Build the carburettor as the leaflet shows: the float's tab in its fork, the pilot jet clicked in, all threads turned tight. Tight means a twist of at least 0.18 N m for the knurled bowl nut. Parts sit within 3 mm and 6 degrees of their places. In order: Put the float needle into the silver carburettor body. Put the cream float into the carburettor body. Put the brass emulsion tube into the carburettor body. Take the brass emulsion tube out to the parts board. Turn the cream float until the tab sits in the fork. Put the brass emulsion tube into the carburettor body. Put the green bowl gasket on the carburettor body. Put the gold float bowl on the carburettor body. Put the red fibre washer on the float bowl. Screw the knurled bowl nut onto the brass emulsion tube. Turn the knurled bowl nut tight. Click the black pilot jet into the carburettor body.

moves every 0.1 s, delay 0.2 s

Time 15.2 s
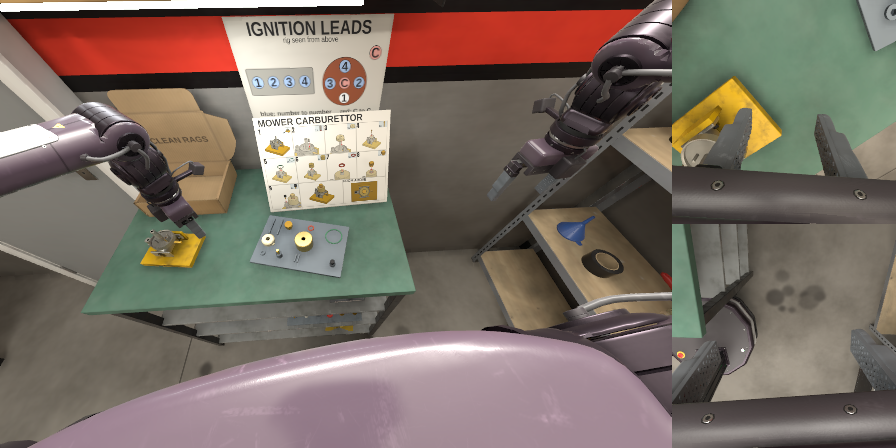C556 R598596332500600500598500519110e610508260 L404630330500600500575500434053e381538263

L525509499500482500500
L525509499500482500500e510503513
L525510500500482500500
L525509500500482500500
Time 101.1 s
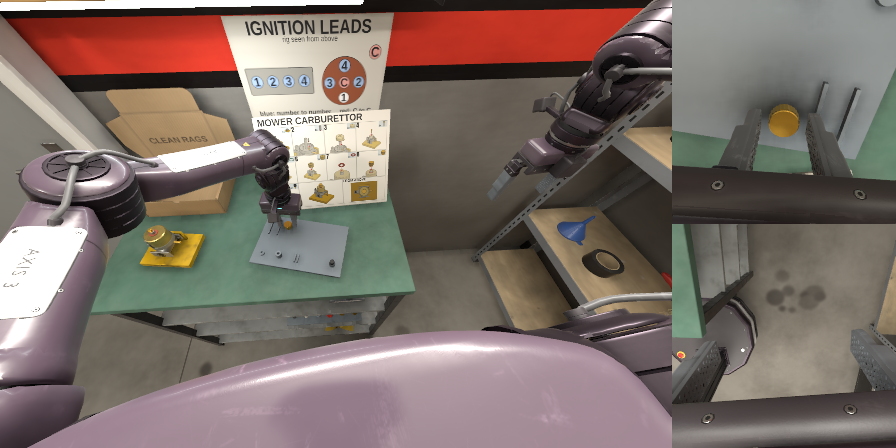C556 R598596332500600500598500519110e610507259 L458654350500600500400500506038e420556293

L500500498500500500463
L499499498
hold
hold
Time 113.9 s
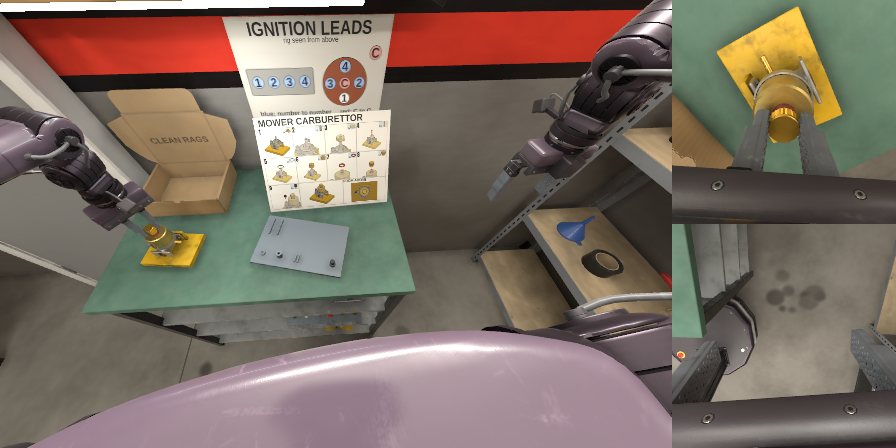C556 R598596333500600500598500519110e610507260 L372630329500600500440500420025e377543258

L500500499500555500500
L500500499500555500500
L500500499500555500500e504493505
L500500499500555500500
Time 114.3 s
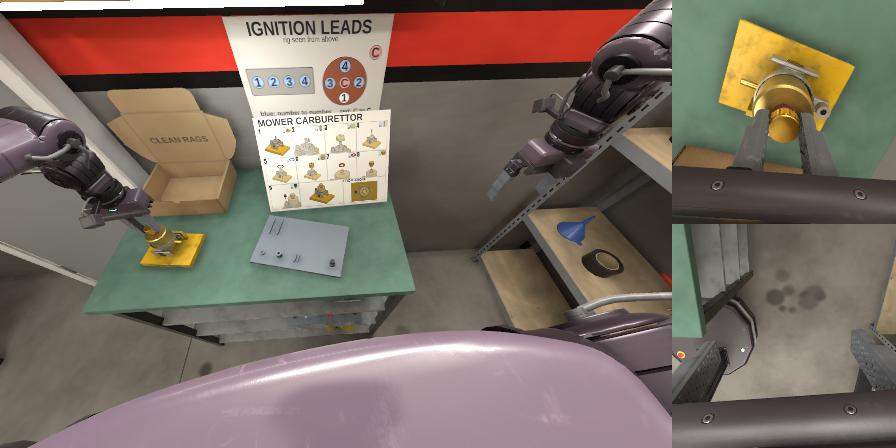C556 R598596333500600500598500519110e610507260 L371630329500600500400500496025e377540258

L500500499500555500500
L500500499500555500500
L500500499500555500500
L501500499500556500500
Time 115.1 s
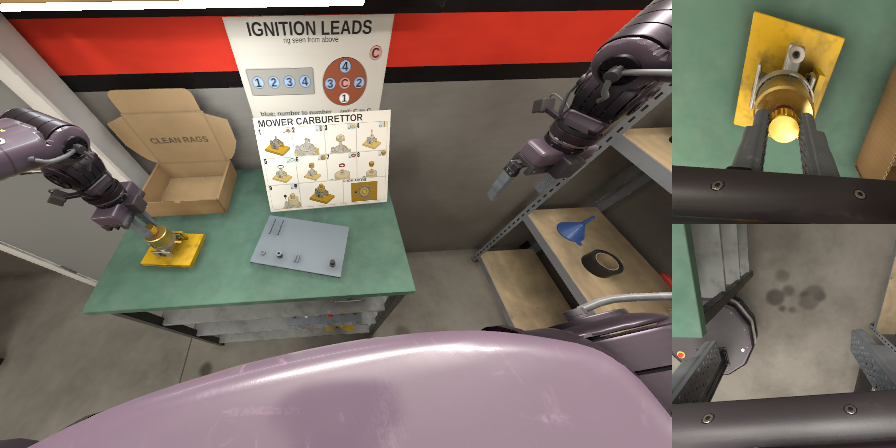C556 R598596333500600500598500519110e610507260 L372630329500600500496500600025e379536259

L500500499500555500500e502501503
L500500499500555500500e501504503
L500500499500555500500
L500499499500556500500e501501502
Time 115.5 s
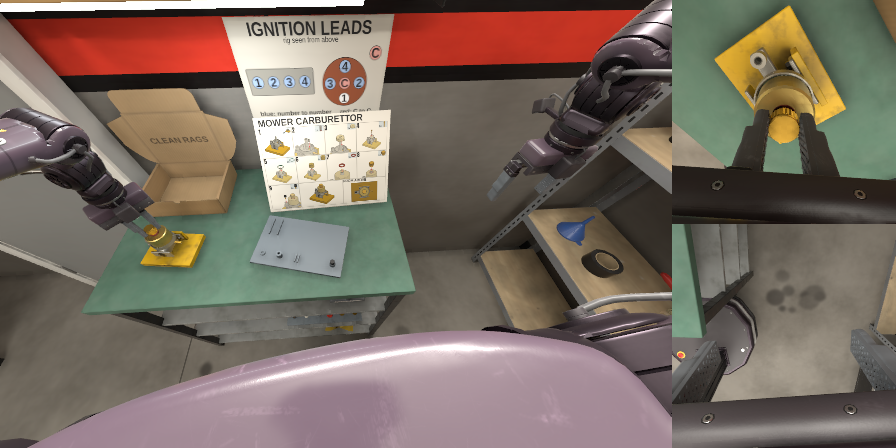C556 R598596332500600500598500519110e610507260 L371630329500600500571500570025e379536259

L500499499500556500500
L500499499500555500500e501502502
L500499499501555500500
L500499499500555500500e501501501
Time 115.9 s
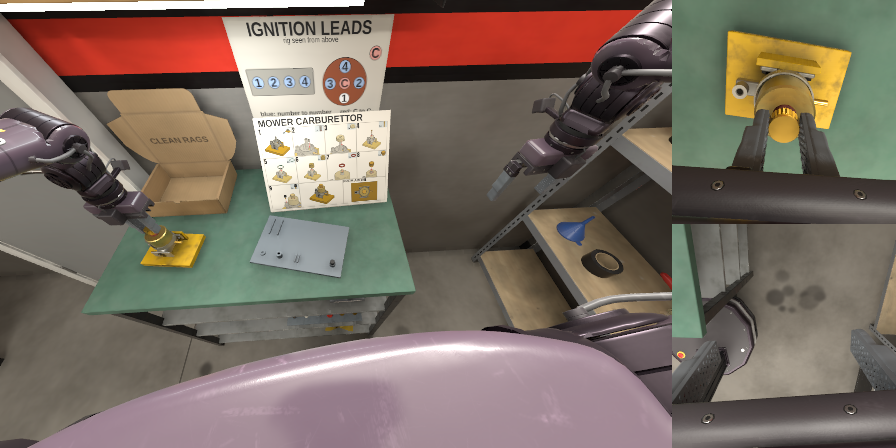C556 R598596333500600500598500519110e610507260 L372631329500600500600500493025e379536259

L500499499500555500500
L500499499500555500500
L500499499500543500500
L500499499500521500500
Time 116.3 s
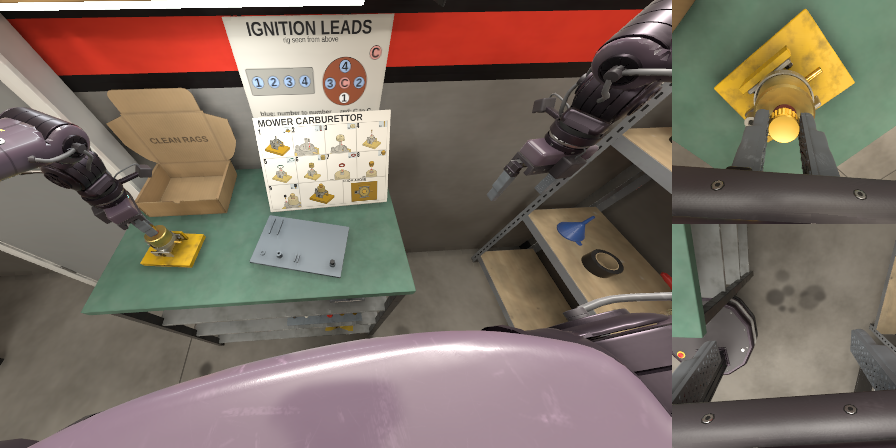C556 R598596332500600500598500519110e610507260 L372630329500600500562500422025e379536259

hold
hold
L500499499500500500510
hold
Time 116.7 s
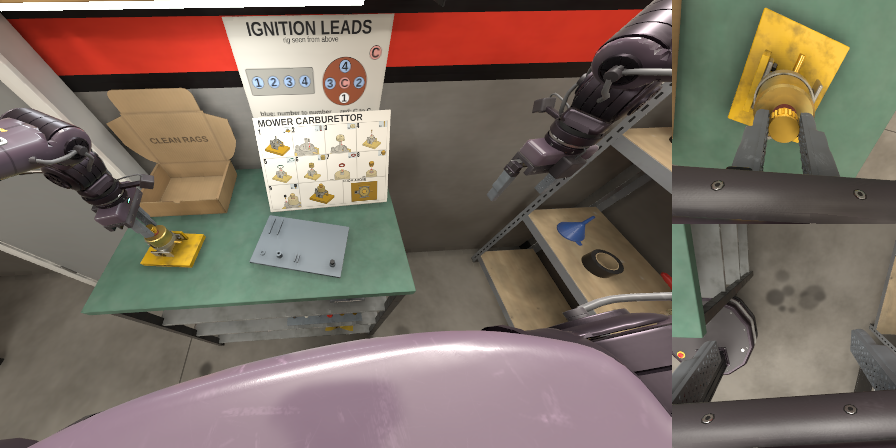C556 R598596332500600500598500519110e610507260 L372630329500600500527500404025e379535259

hold
hold
L500500498500496500500
L500500498500476500500
L500500498500456500500
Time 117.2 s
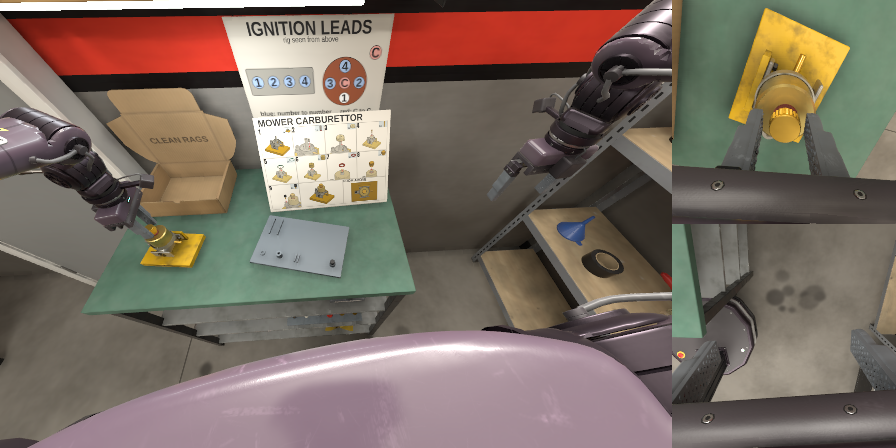C556 R598596332500600500598500519110e610507260 L372630329500600500527500404035e379535259

L500499499500447500500
L500499499500445500500
L500500498500445500500
L500500498500445500500
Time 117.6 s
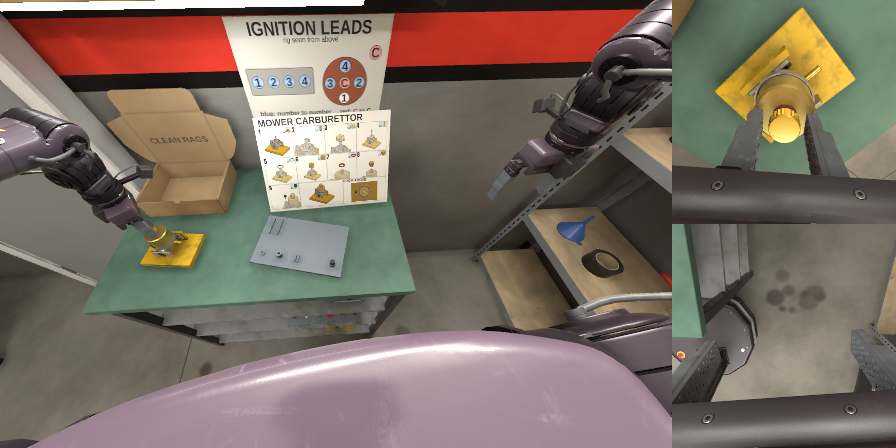C556 R598596332500600500598500519110e610507260 L372630329500600500574500432035e378538259

L500499499500445500500e500507502
L501499499500444500500
L501499499500445501500
L500500498500445500500e501499501
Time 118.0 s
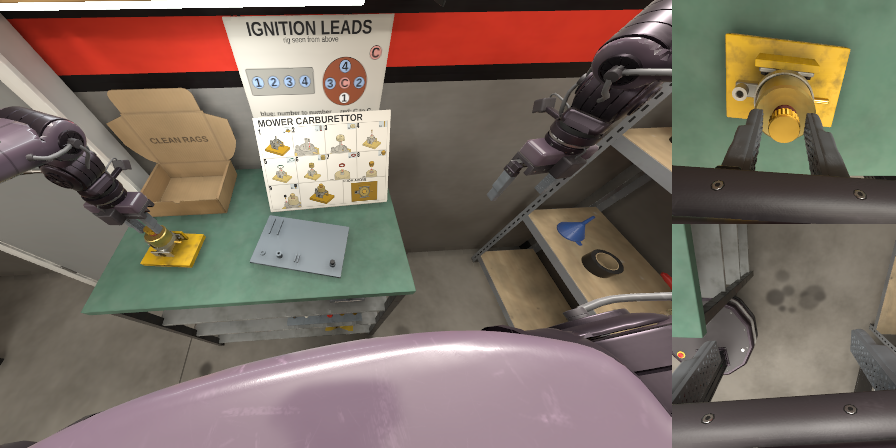C556 R598596332500600500598500519110e610507260 L372630329501600500600500509035e377541258

L500499498501445500500
L500499499500445500500e502499503
L500500498500445500500
L500499500500445500500e502502504
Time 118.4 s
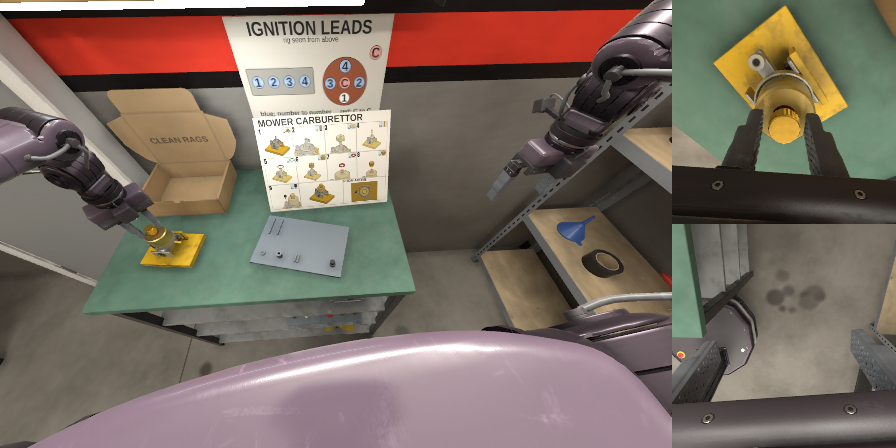C556 R598596332500600500598500519110e610507260 L372630329500600500560500580035e377542257

L500500499500445500500e503498505
L500499499500445500500
L501499498500445500500e502499503
L500499498500445500500
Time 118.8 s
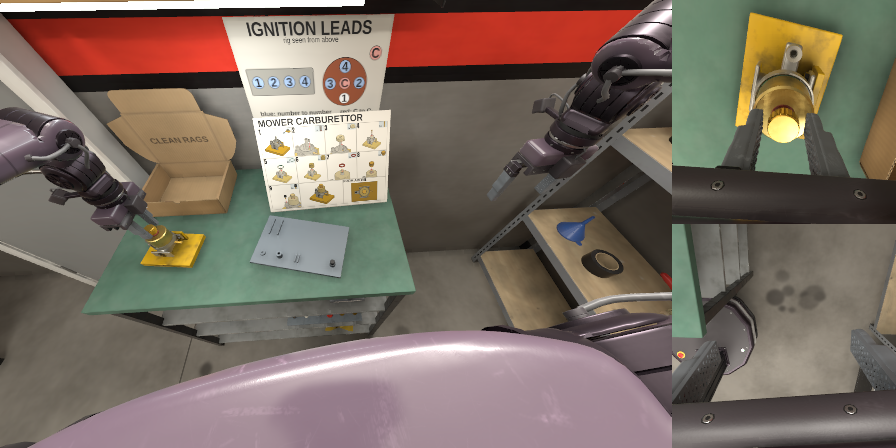C556 R598596332500600500598500519110e610507260 L371631329500600500480500598035e377542257

L500499499500445500500e503499505
L500500498500444500500
L501499499500445500500e502501504
L500500498500445500500e503498505
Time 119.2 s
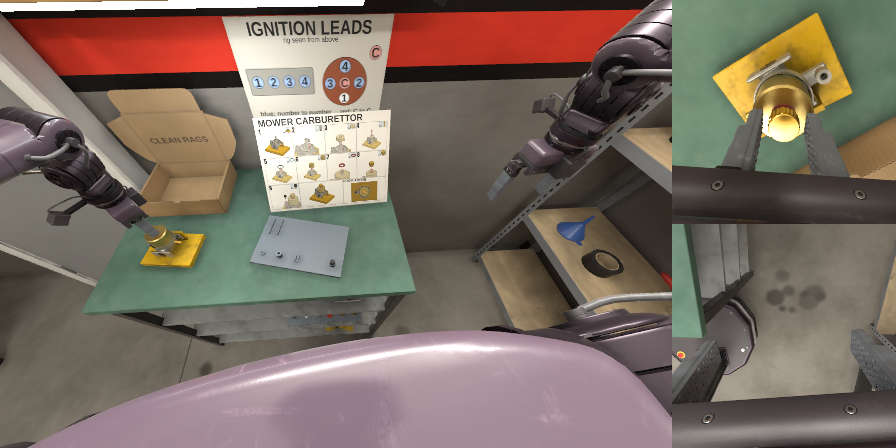C556 R598596332500600500598500519110e610507260 L371631329500600500414500551035e377542257

L500499499500445500500
L501499499500445500500e502503504
L500500499500445500500e502500503
L500499499501449500500
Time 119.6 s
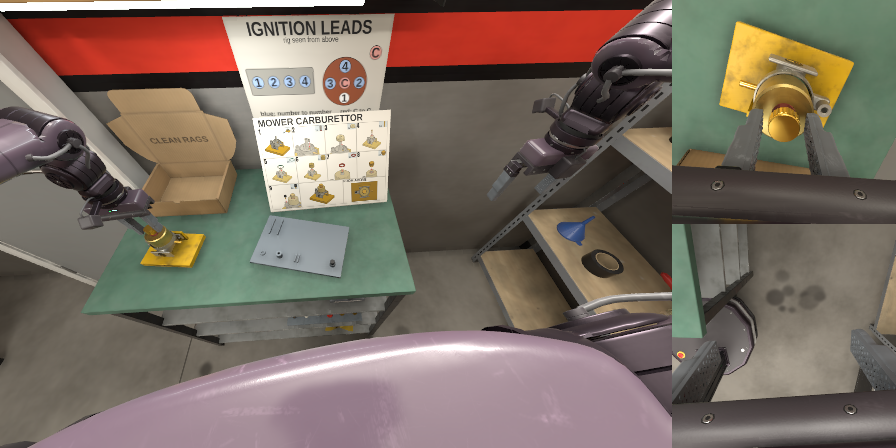C556 R598596332500600500598500519110e610507260 L372630329500600500404500471035e377542258

L500499499501468500500
L500499498500488499500
hold
L500500498500500500466
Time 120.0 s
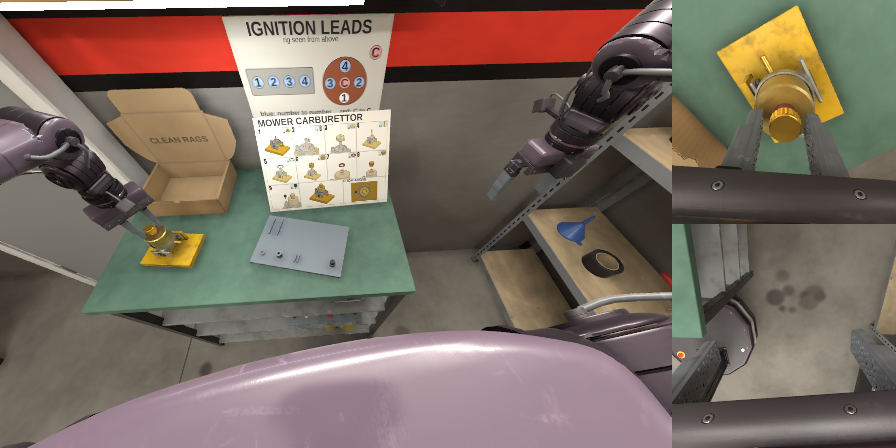C556 R598596332500600500598500519110e610507260 L372630329500600500445500416035e377543257

hold
hold
L500499499
hold
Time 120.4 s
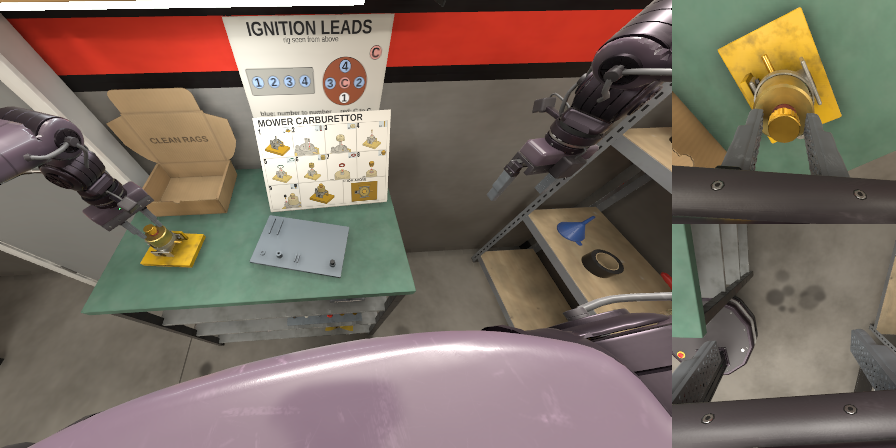C556 R598596332500600500598500519110e610507260 L372630329500600500447500415035e377543257

hold
L501499499500504500500
L501499499500524500500
L500499499500544500500e504493505
